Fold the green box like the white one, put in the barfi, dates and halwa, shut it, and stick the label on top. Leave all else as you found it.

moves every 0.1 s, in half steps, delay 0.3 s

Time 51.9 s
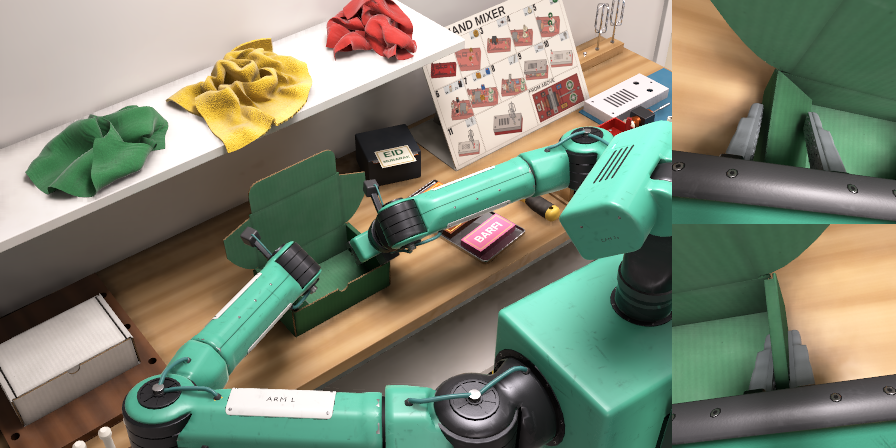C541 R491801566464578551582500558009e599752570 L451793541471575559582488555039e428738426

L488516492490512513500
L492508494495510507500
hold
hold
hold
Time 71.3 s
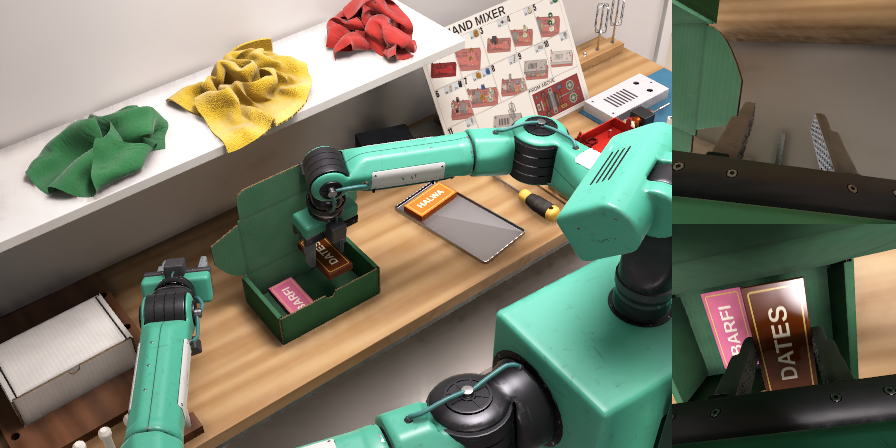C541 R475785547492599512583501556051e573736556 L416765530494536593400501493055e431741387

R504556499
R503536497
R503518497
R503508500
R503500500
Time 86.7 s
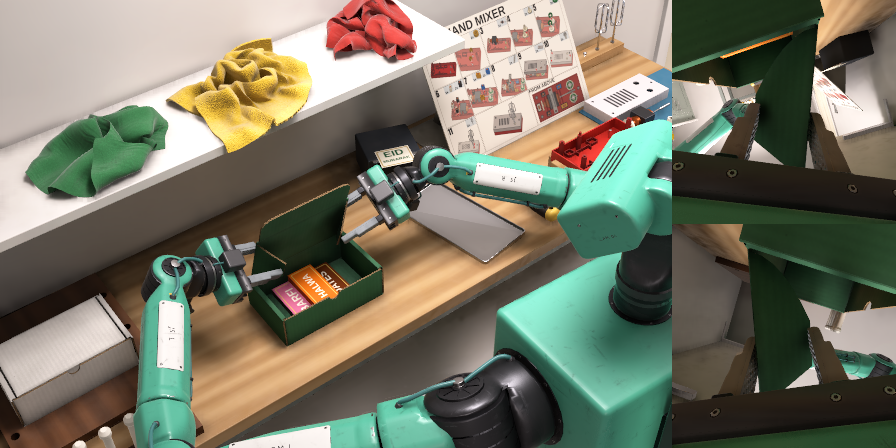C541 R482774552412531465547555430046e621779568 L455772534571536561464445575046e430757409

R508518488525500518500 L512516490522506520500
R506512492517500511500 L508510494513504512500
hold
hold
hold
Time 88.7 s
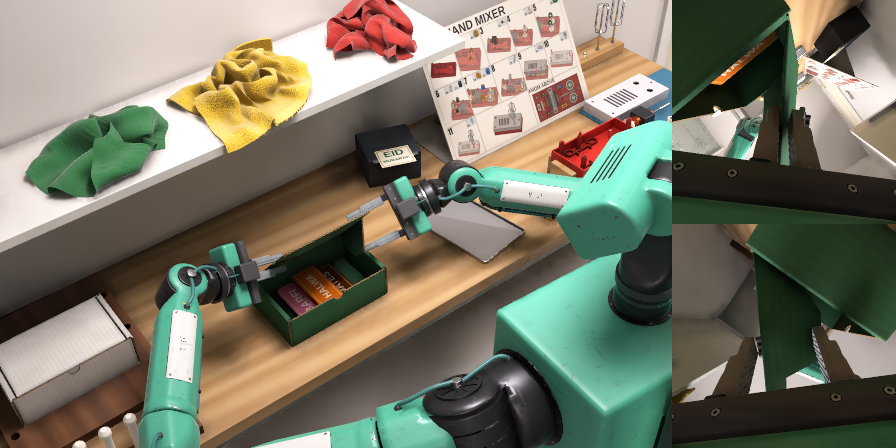C541 R494773554408528472540571441054e636779569 L457772535568536564476428565010e430758407

R491438502510524478500
R487448488508524475500
R483456477507524474500
R480460470506522476500
R472468464505518481500
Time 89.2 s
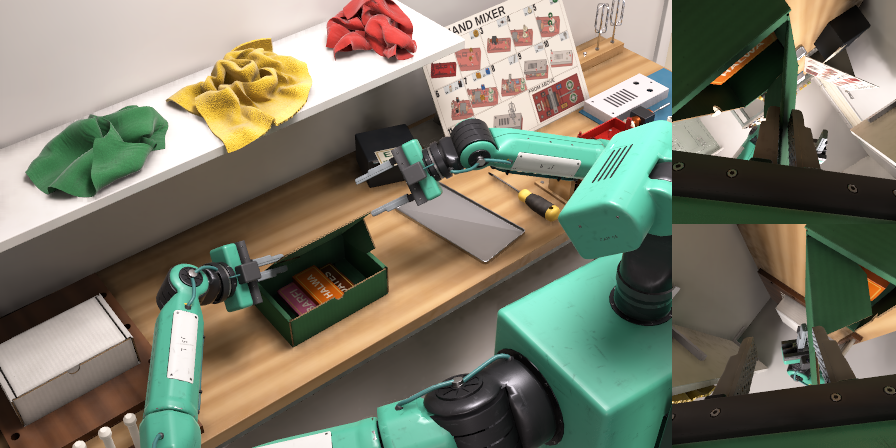C541 R494757558411546494540570441054e629760575 L458772535568535565476428565010e430758407

R461476457504514483500
R445486450502510490500
R434494443499504496500
R427498438
R428498440
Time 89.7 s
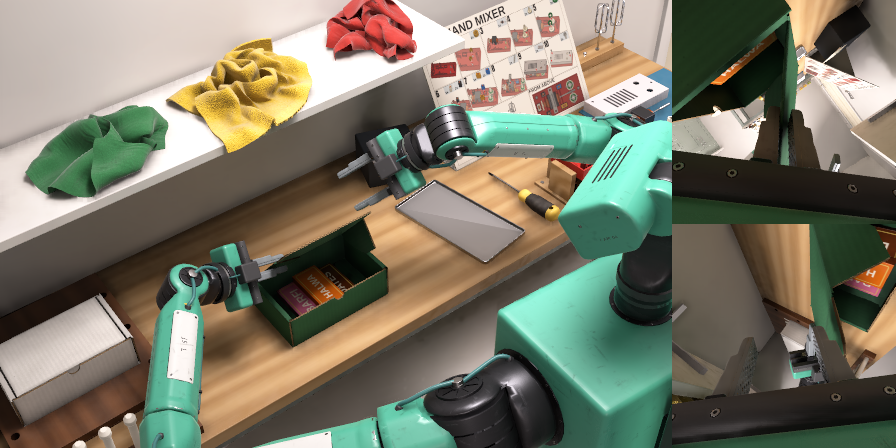C541 R486748548422562511543565437054e608746574 L458772535568535565476428565010e430758407

R443498451501500502500
R462498467
R483498483
R498498494
hold
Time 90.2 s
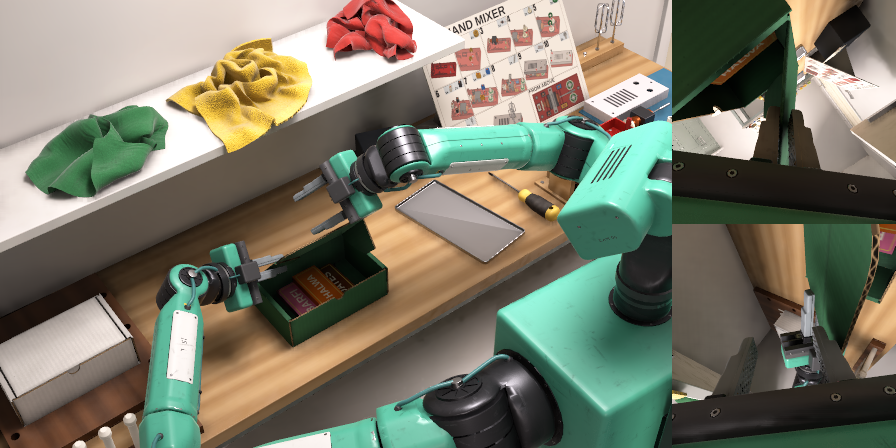C541 R468748534423563511543564437054e589743566 L458772535568535564476428565010e430758407

hold
R513500494499500498492
R521502488499498496500
R523506483
R520510480
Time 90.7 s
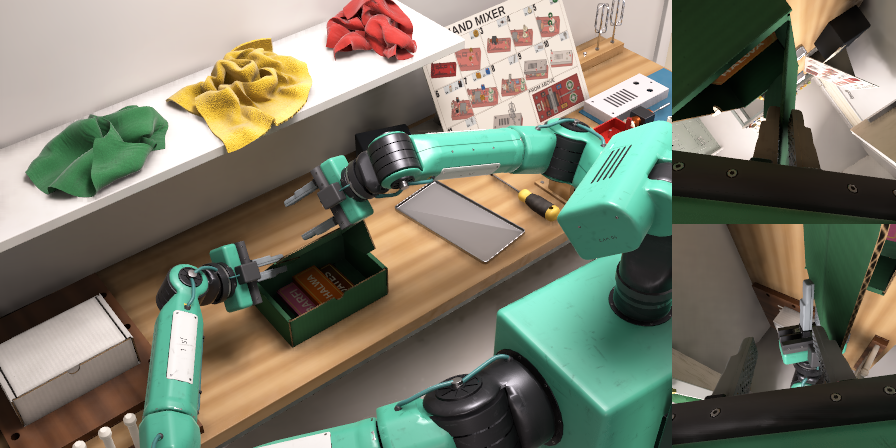C541 R467748532423563511543564436046e588743566 L458772535568535564476428565010e430758407

R518518477
R518526477
R517534480 L502496499498500501497
R514540486499500498500
R508540494492500494500
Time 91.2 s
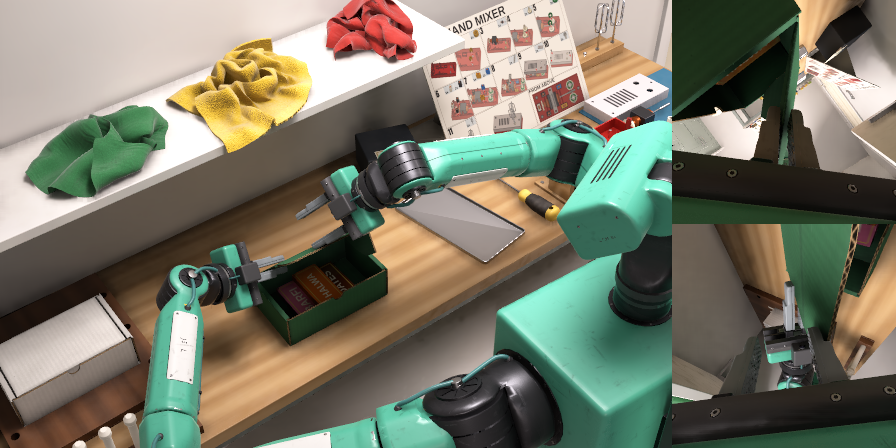C541 R471752527424564510544563437045e590746567 L458773535568536564476428565009e430758407

R503536503487500490500
R501522504491500492500 L500492500500500500500
hold
hold
R504498499500500500500 L504498499500500500505
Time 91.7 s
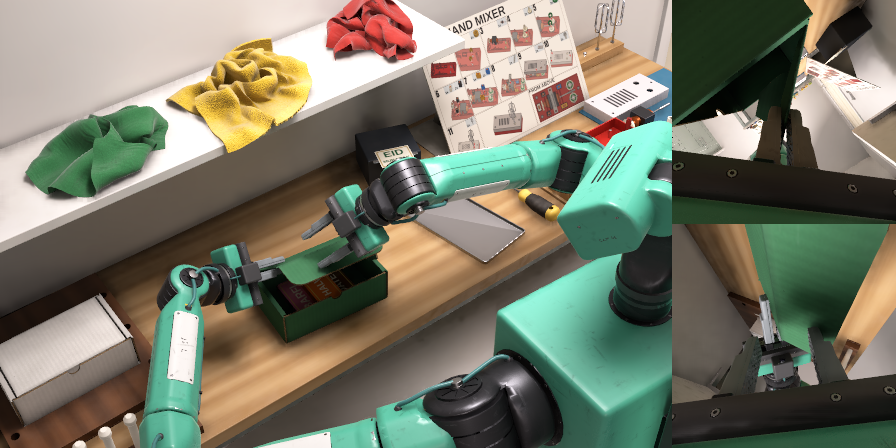C541 R472761525427568506547557432046e590751566 L458773535568536564476428565007e430758407

hold
hold
L502494499500500500497
R503500500
hold
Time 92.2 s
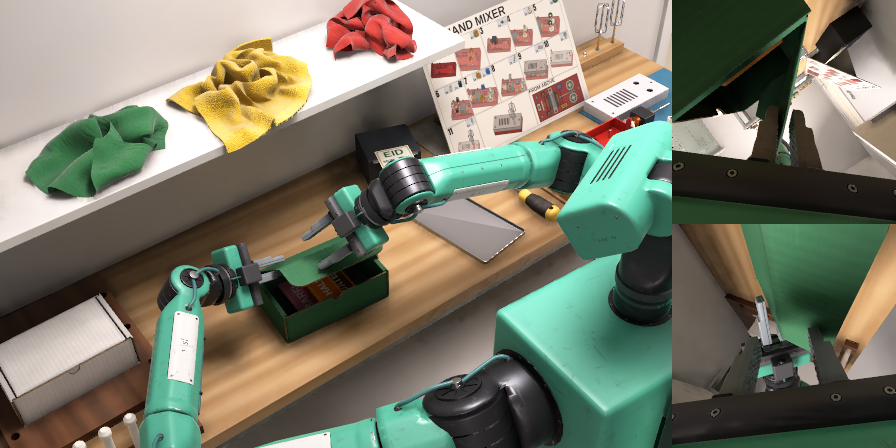C541 R472760525426567505547557432046e590751566 L458773535568536564476428565012e430758407

L502496499500500500497
hold
hold
R506512498507508502500
R509524495515516506500 L503494497497500500500
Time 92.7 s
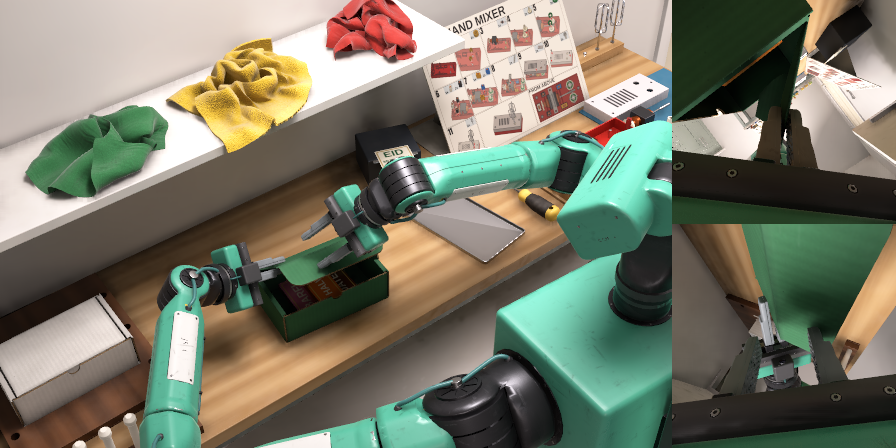C541 R472760525426567506547557432045e590751566 L458773535568536564477427565006e430758407

R507534499506512500500
R500540506488506492500
R498530510485502492500
R501514504
hold
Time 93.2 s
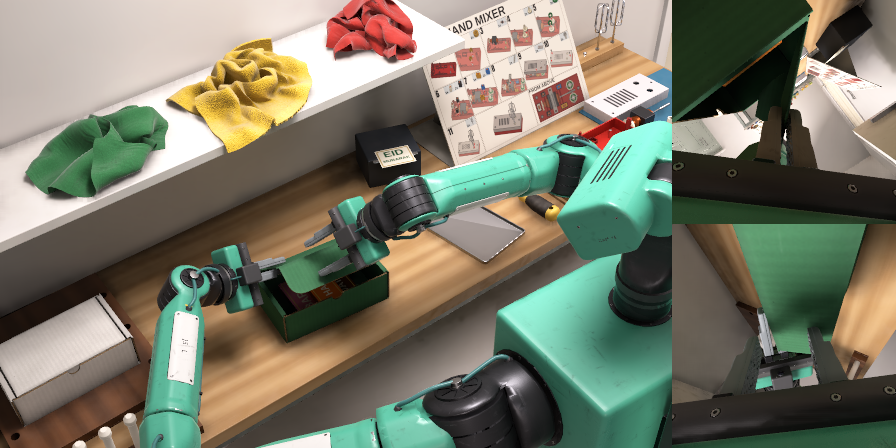C541 R472766526427567513541558430045e590753566 L458773534567536564477428565006e430758406

R503502500
hold
hold
hold
L503494497
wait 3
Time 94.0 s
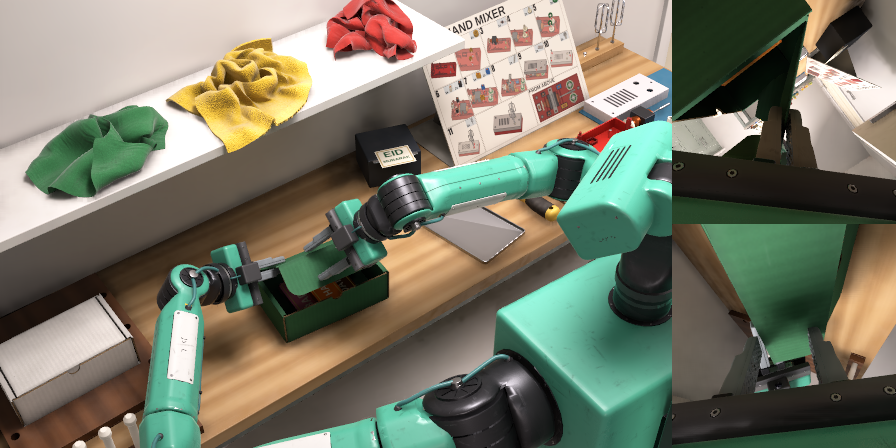C541 R472768526428569511542555428046e590754566 L458773535568536564476428565006e430758407

R497516505489502493500 L503498497
R493528511480504488500
R490528516476504487500 L503498497
R488528523474502485500
R489524525477502485500
R491522521481502487500 L504494499500502500500
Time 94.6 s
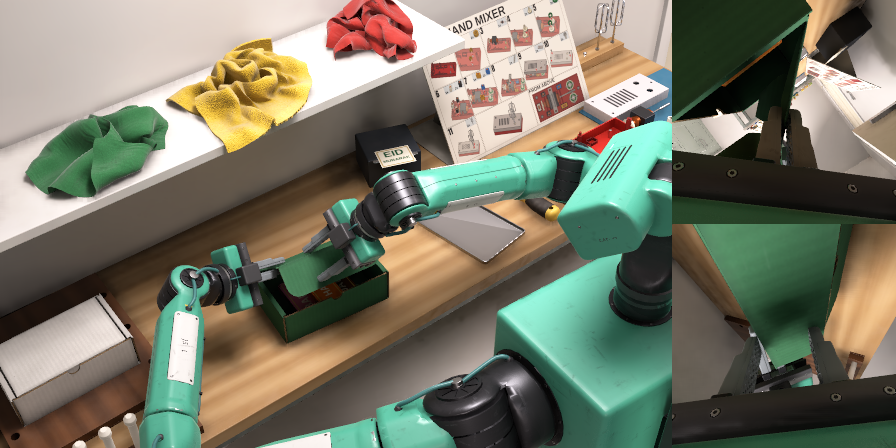C541 R471770527432573505543547423047e589756565 L458773534567536565476428565007e430758406

R498524510497500497500 L508500494507502505500
R504530499514500507500 L511506491516500510500
R508532494522500510500 L512510487523500512500
R508532494525500511500 L511512488524502513500
R506532495523500512500 L509512489523502515500
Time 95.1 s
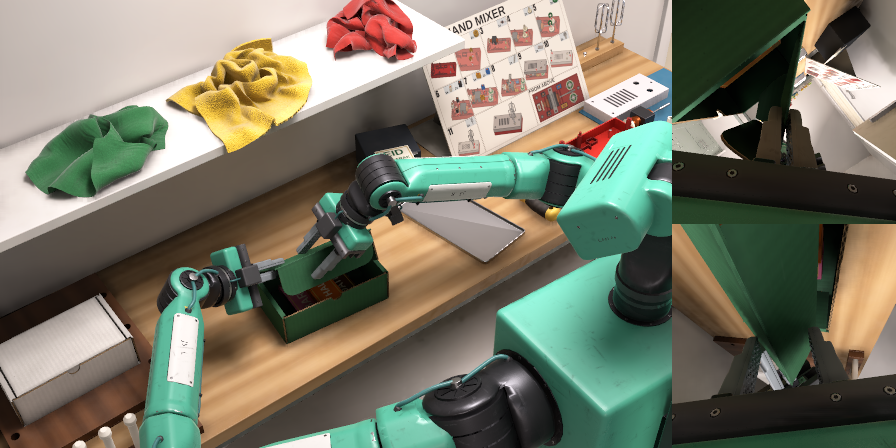C541 R469774531436577497546535418047e589758564 L458774534566535566478424562006e430759404

R506530495522500510500 L509512492520502512500
R503522497514502507500 L508506494512502508500
L506500498
hold
hold
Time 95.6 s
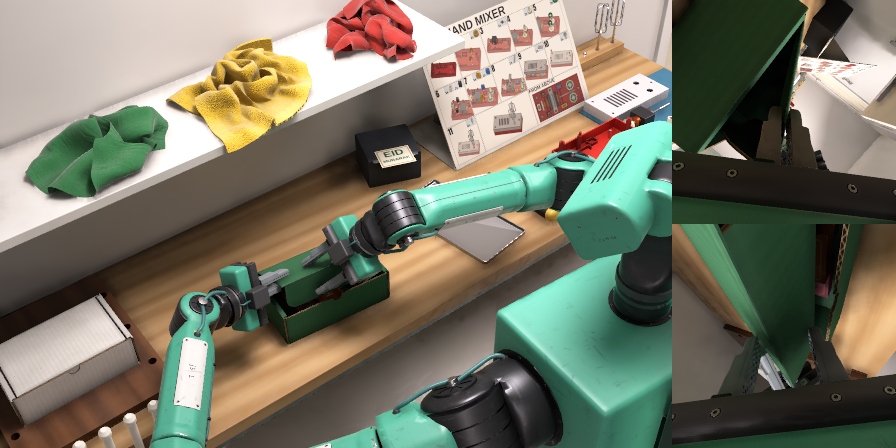C541 R470781529428568513540557428047e591762565 L459779532562527574488410543006e432763398

L501494492498506504524
L497490484498510507500
L485482473496516514500
R503504503497500497500 L476478471494518521500
R506506498487500490500 L467474476489518525500
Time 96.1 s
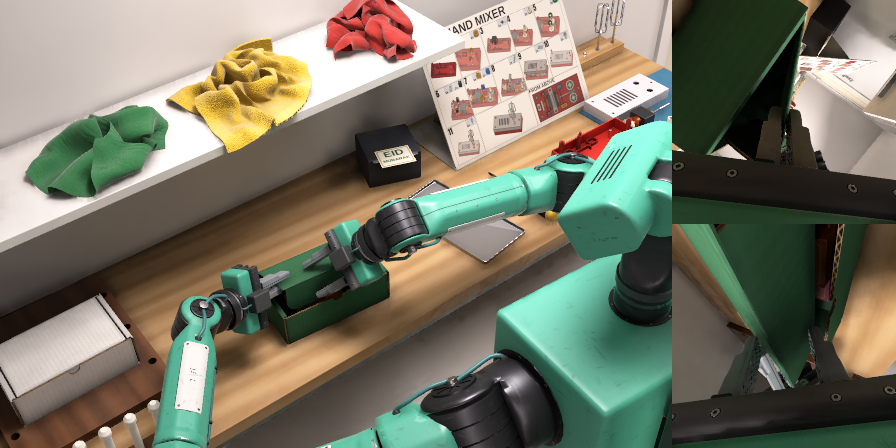C541 R470781528427567514540557428047e591762564 L459778531563528572491410543019e432762398

R512506493474500485500 L463468484487516524500
R512506493471500485500 L465462498487512524500
R509506495476500487500 L471460509487510524500
R506506498480500488500 L479466512488510520500
R503506497480502488500 L486476509492506512500
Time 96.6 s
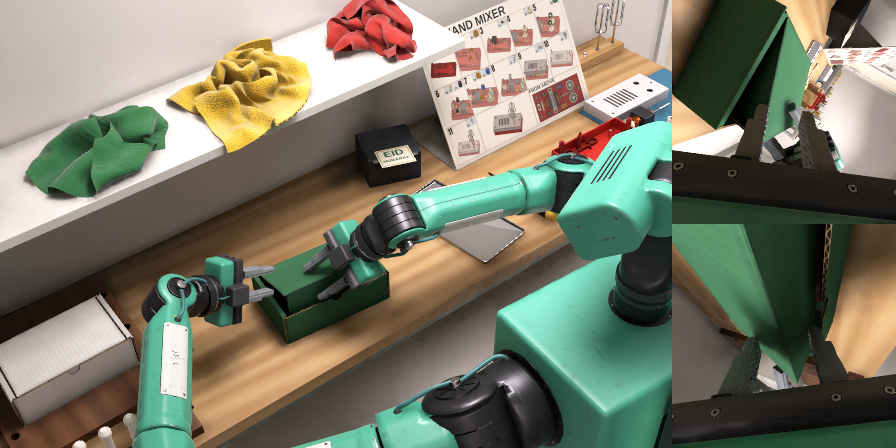C541 R472782527433574503544543421047e591762564 L450770525565549558518416551030e430755402

R503504497480502488503 L495488504495502507500
R503506495480500488500
R502506496481500490500 L502498499
R503506497481500490500
R503506497476500487500
